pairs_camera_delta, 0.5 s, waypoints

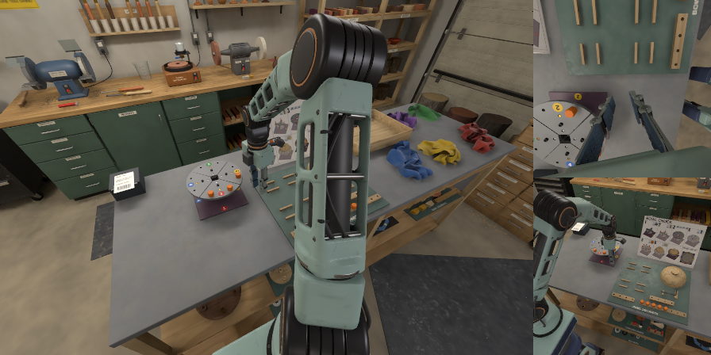R -28 29 792, 0 73 69, 65 52 -55, 34. Base. Camera 716, 0 -73 -68

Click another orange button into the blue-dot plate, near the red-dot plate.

position x=+199 y=+19 z=+34 rotation rx=+0.0 ry=+4.7 rz=+4.5 | base forward=+0 left=+0 turn_left=+0.0
